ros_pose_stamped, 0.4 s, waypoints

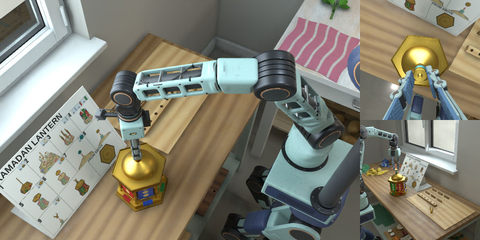R 479 299 259, 0 0 -100, 65 -76 0, 28. Base. Camera 70 757 1242, 29 -51 -81, -87 -50 1
pose: {position: {x: 0.4788, y: 0.2987, z: 0.2587}, orientation: {x: -0.939, y: -0.345, z: 0.002, w: 0.002}}
gripper: {position: 0.0282}
base: {forward: 0.0000, left: 0.0000, turn_left: 0.000}

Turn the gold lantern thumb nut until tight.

pose: {position: {x: 0.4797, y: 0.2984, z: 0.2588}, orientation: {x: -0.939, y: -0.345, z: 0.001, w: 0.002}}
gripper: {position: 0.0432}
base: {forward: 0.0000, left: -0.0001, turn_left: 0.000}
